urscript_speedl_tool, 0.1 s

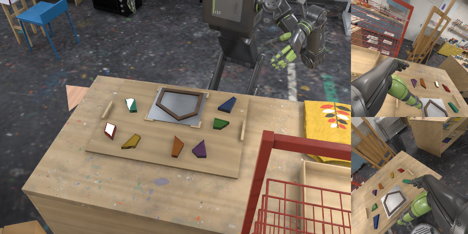R -179 700 1462, 53 58 -62, -85 34 -41, 96, tips 15 -12 123, 21 106 124, 4 106 125, -13 107 122, -28 104 102. L 327 714 1035, -85 52 2, 1 -1 100, 96, tips 15 12 123, 21 -106 124, 4 -106 125, -13 -107 122, -28 -104 102. Base. Camera 1111, -3 71 70, 100 4 0

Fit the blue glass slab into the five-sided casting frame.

speedl(in_tool([-0.008, 0.006, -0.011, 0.00, 0.00, 0.00]), a=5) # right
rq_move(0) # right
set_thumb([0.000, 0.000, 0.000]) # right
set_index([0.000, 0.000, 0.000]) # right
set_middle([0.000, 0.000, 0.000]) # right
set_ring([0.000, 0.000, 0.000]) # right
set_little([0.000, 0.000, 0.000]) # right
speedl(in_tool([0.010, 0.010, 0.007, 0.00, 0.00, 0.00]), a=5) # left
rq_move(0) # left
set_thumb([0.000, 0.000, 0.000]) # left
set_index([0.000, 0.000, 0.000]) # left
set_middle([0.000, 0.000, 0.000]) # left
set_ring([0.000, 0.000, 0.000]) # left
set_little([0.000, 0.000, 0.000]) # left
set_base([0.080, -0.155, 0.31])
